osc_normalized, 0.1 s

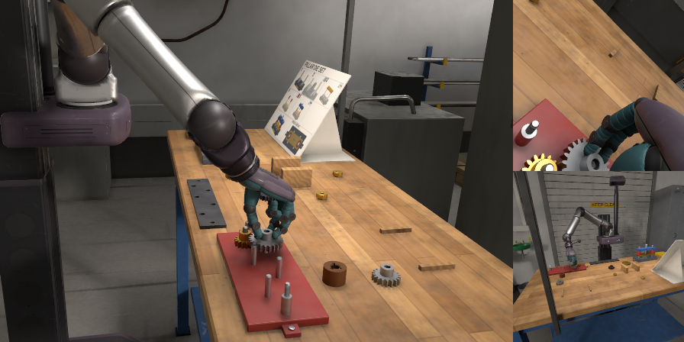R 401 -435 58, 0 1 -100, 98 17 0, 13, tips 15 30 124, 24 57 125, 5 59 125, -11 42 56, -22 41 51. Base. Camera 181 -1253 447, 22 92 -31, 97 -22 4

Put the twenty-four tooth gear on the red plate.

[0.000, 0.000, -0.014, 0.000, 0.000, 0.000, 1.00, 0.000, 0.000, 0.000, 0.000, 0.000, 0.000, 0.000, 0.000, 0.000, 0.000, 0.000, 0.000, 0.000, 0.000, 0.000, 0.000, 0.000, 0.000]
